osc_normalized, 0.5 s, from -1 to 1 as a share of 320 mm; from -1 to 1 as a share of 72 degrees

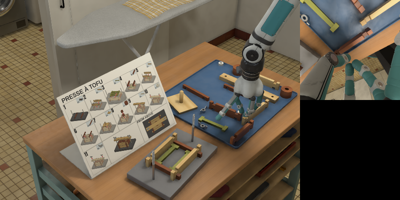R 450 106 125, 0 1 -100, -99 16 0, 7, tips 0 -11 147, 113 -36 129, 7 9 147, -7 9 147, -113 -37 129. Base. Camera 15 1333 1086, 46 -67 -59, -82 -57 -1

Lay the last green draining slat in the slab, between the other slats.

[-0.002, -0.005, -0.171, -0.005, 0.000, 0.008, 0.93, 0.000, 0.000, 0.000, 0.000, 0.000, 0.000, 0.000, 0.000, 0.000, 0.000, 0.000, 0.000, 0.000, 0.000, 0.000, 0.000, 0.000, 0.000]
